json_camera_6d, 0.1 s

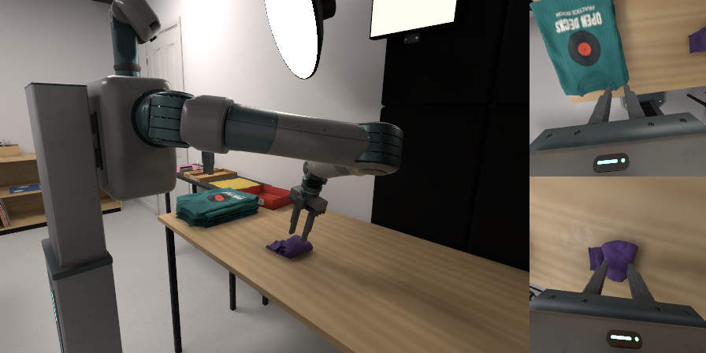R 118 206 1063, -19 90 39, 67 41 -62, 45. L -241 -23 1281, 0 97 23, 65 18 -74, 30. Base. Camera 512, 0 -97 -22
{"right": {"position": [0.118, 0.206, 1.063], "rotation": [0.719, -0.149, 0.679, 0.669, 0.410, -0.619], "gripper": 0.045}, "left": {"position": [-0.241, -0.023, 1.281], "rotation": [0.757, -0.146, 0.637, 0.653, 0.176, -0.736], "gripper": 0.030}, "base": [0.000, 0.000, 0.000]}

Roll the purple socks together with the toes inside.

{"right": {"position": [0.131, 0.224, 1.056], "rotation": [0.733, -0.146, 0.664, 0.629, 0.517, -0.581], "gripper": 0.045}, "left": {"position": [-0.241, -0.023, 1.281], "rotation": [0.757, -0.146, 0.637, 0.653, 0.177, -0.736], "gripper": 0.030}, "base": [0.000, 0.000, 0.000]}
